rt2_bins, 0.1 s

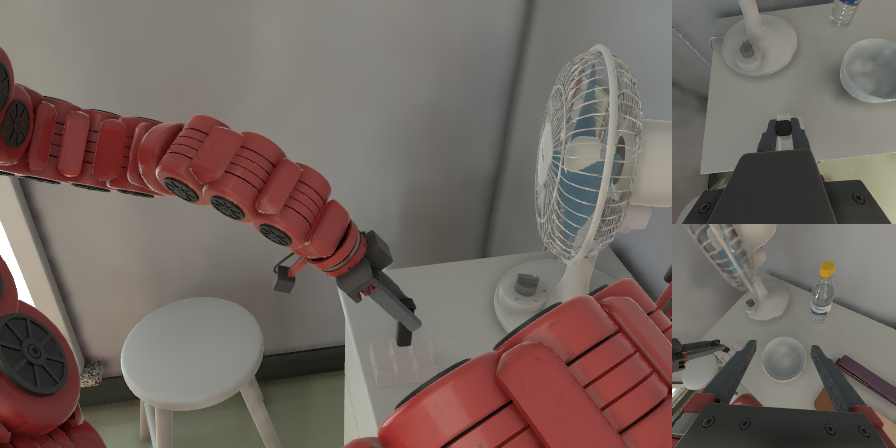R 658 -130 250, 44 52 -73, 54 -80 -25, 80. L 559 114 92, 61 -2 -80, -4 -100 0, 19. Camera 366 -443 689, 14 78 -61, 98 -18 0

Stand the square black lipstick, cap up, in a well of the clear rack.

0 128 128 128 128 128 128 0 128 128 126 128 128 126 213
